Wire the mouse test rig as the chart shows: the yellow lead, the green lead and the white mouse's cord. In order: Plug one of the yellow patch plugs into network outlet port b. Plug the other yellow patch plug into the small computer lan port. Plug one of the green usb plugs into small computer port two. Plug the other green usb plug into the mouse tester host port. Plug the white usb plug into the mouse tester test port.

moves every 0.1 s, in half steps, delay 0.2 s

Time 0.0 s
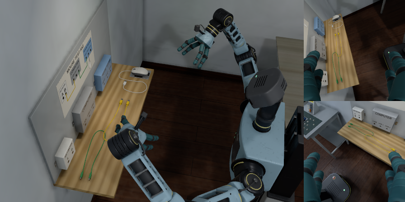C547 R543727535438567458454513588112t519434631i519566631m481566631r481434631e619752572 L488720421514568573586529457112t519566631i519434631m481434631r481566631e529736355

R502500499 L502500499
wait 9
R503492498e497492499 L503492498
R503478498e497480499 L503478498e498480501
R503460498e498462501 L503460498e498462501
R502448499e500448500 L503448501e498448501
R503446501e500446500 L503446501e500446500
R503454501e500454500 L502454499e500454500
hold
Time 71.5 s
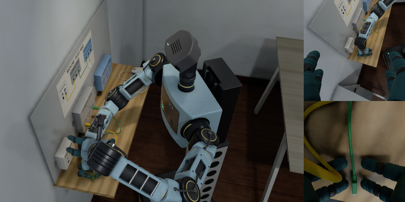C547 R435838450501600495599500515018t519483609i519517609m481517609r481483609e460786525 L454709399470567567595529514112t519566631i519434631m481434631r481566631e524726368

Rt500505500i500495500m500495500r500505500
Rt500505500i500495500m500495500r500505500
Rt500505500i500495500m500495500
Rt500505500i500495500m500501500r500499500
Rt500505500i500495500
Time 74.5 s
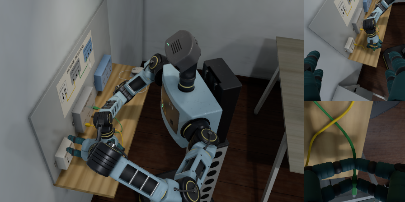C547 R460818463518591464596476487000t519495608i519506608m481509608r481491608e470797551 L454709399470567567595529514112t519566631i519434631m481434631r481566631e524726368

R526478633473530472500
R525478634472530473500e607464657
R525478634472530473500e623448648
R524476632472530473500e637438631
R521478629472530473500e650442600
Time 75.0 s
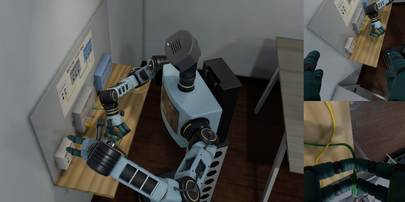C547 R465813488524578442585455475000t519495608i519506608m481509608r481491608e490794582 L454709399470567567595529514112t519566631i519434631m481434631r481566631e524726368

R519480626472530473500e659458560
R516486625472530473500e658474524
R511490624475530474500
R508496624475532474500
R504498621473532472500
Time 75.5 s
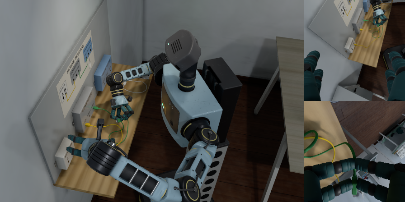C547 R468809510523561425571437470000t519495608i519506608m481509608r481491608e515787595 L454709399470567567595529514112t519566631i519434631m481434631r481566631e524726368

R502502618472532473500
R499506615472532473500
R496510613472530473500
R490514609472530473500
R487516607470532475500
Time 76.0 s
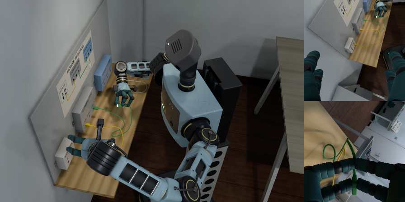C547 R468808533514543411551420470000t519495608i519506608m481509608r481491608e536786591 L454709399470567567595529514112t519566631i519434631m481434631r481566631e524726368

R483520602470532475500e501502497
R480524601470532475500
R478526601472532473500
R476526599472532473500
R475526598472532473500
